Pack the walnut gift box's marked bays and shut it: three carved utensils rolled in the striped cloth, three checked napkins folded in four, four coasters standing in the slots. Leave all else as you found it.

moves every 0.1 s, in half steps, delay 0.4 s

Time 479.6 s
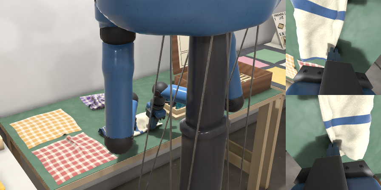C526 R514720619485596521444474579002e595662573 L480720594485596522556526421002e482664502

R508500488 L508500488
R507498492 L507500492
R504498495 L504500495
R501494496 L503496497
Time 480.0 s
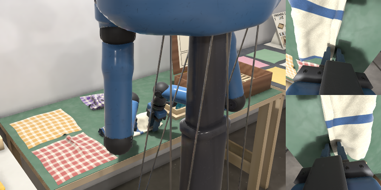C526 R515720618485596521444474579026e597661572 L481720593485596522556527421026e481663500

R501488498501500498503 L503488499498500499503
R503478499499500497500 L501478498
R501466498498500499507 L501468498498500499507
R498460499498500499500 L500462500
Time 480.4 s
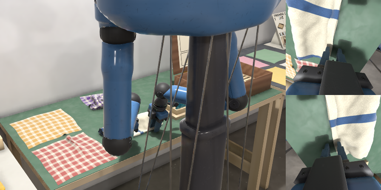C526 R516720616485596522444474579026e599661572 L482720591485596522556527421026e480663499

R494458500498500499509 L497460503498500499507
R484462505497500497500 L491464508497500497500
R476468509495500496509 L487468515495500496510
R467476513493500496500 L480474523495500496500
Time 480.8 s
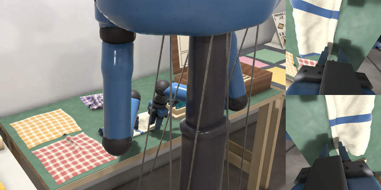C526 R516715615486597521444475579033e599661572 L482716590485597521556525421033e480663499

R461480517494500494510 L477478528495500496510
R459484519494500494500 L474482532493500496500
R457486518493500496510 L474486532493500496510
R457490518493500496500 L474490532493500496500
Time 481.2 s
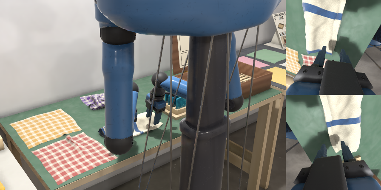C526 R513707616487597519444477579051e594662574 L481708592487597519556523421050e482664503

R457496518494500494509 L474494532491500495510
R456502520492500493500 L473500534492500493500
R458504521491500495507 L473504534492500493507
R461504517491500495500 L474504530491500495500
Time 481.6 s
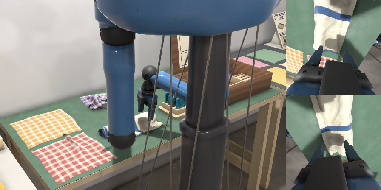C526 R504703620491599513443484580071e580665580 L475704598490599514557517420070e484665513

R466504515493500496503 L478504525493500496503
R476502509497500497500 L486502519497500497500
R488502505499500497500 L493500510498500499500
R496500501 L497500503
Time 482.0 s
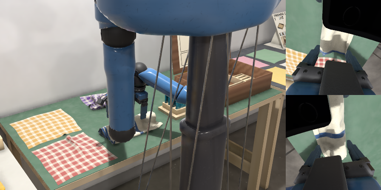C526 R495703625495600507442491581087e567666586 L469704606495600507557509419087e483666525

hold
hold
hold
R499504502498500499500 L500504500498500499500
